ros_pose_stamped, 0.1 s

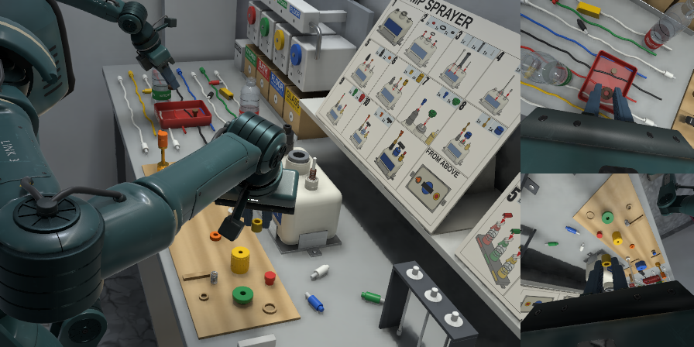R 399 -266 188, 24 44 -87, -88 47 -1, 16. L 440 496 105, 48 11 -87, 21 -98 0, 21. Base. Camera 120 -933 689, 33 80 -50, 94 -35 7
right_pose: {position: {x: 0.3987, y: -0.2662, z: 0.1883}, orientation: {x: -0.499, y: 0.828, z: 0.130, w: 0.221}}
right_gripper: {position: 0.0161}
left_pose: {position: {x: 0.4401, y: 0.4962, z: 0.1045}, orientation: {x: -0.962, y: -0.103, z: -0.253, w: 0.028}}
left_gripper: {position: 0.0214}
base: {forward: 0.0000, left: 0.0000, turn_left: 0.000}

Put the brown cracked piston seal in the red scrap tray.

right_pose: {position: {x: 0.3988, y: -0.2663, z: 0.1881}, orientation: {x: -0.499, y: 0.828, z: 0.130, w: 0.221}}
right_gripper: {position: 0.0115}
left_pose: {position: {x: 0.4401, y: 0.4962, z: 0.0735}, orientation: {x: -0.961, y: -0.102, z: -0.254, w: 0.028}}
left_gripper: {position: 0.0155}
